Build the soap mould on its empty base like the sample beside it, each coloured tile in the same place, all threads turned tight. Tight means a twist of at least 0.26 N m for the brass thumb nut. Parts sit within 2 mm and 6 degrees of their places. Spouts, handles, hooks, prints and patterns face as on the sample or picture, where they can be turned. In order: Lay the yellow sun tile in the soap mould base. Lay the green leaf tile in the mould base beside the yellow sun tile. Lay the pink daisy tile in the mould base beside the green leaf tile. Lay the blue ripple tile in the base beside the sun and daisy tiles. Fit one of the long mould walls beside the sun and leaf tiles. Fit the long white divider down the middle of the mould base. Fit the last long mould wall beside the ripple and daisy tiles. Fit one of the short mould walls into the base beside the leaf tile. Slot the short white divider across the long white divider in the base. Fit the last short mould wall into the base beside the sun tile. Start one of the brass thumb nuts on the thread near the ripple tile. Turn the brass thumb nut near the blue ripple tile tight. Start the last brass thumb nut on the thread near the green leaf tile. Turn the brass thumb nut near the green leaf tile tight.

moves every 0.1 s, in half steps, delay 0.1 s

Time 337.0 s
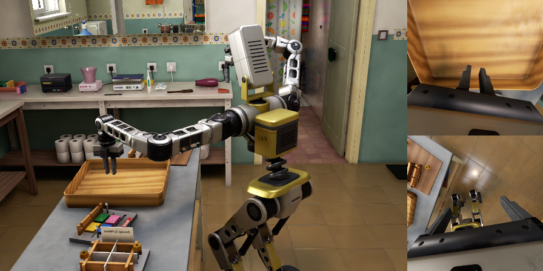C521 R537624762500600500576500566110e607587758 L399687632500600499598500478019e455642586

L513500603501498501500
L515500603501496501500
L515500603501496499500e465492560
L514500604501496499500e465488566
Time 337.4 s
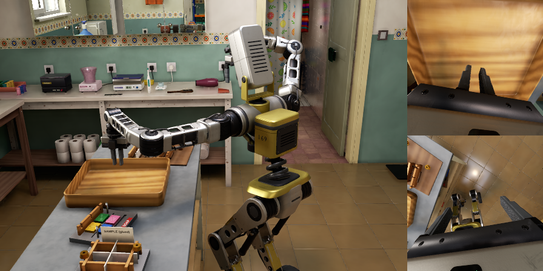C521 R537624762500600500576500566110e607587758 L402687655500600500598500480019e447642596

L514500604e467488573
L515500603500498500500
L513500603
L514500601501498501500
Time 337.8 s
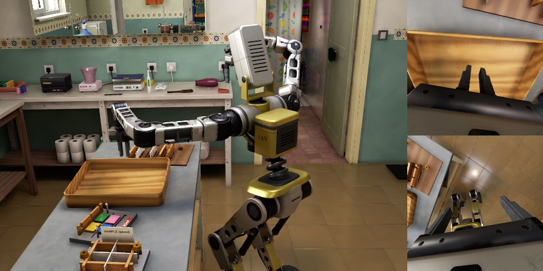C521 R537624762500600500576500566110e607587759 L405687677500600500598500482019e439639612

L515500603501496501500
L515500603500496500500
L514500604
L514500604500498500500
